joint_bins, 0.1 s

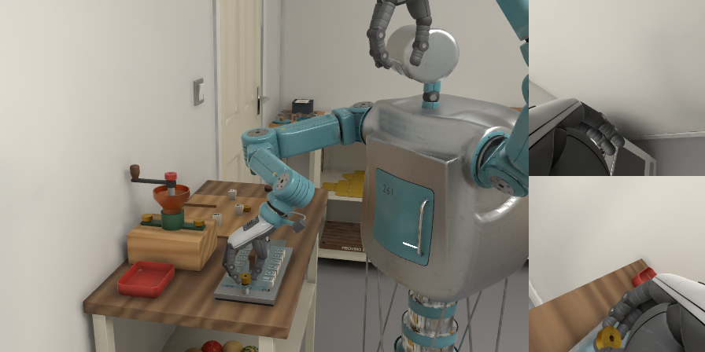R joints 89 16 -92 99 44 -97 105, 530 -47 910, 0 1 -100, 92 -39 0, 17, tips 14 30 123, 25 62 125, 6 62 125. L joints 147 41 -73 69 -90 115 -150, 451 301 1406, 0 0 -100, -100 0 0, 45, tips 15 -17 124, 21 -77 125, 4 -77 125. Torso joints 278. Base. Camera 985 899 1471, -45 -84 -30, -89 47 1

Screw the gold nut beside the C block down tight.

128 128 129 127 128 128 128 9 126 119 132 129 133 130 128 133 130 128 128 128 128 128 128 128 119 128 128 128 128 128 128 128 128 128 128 128 128 128
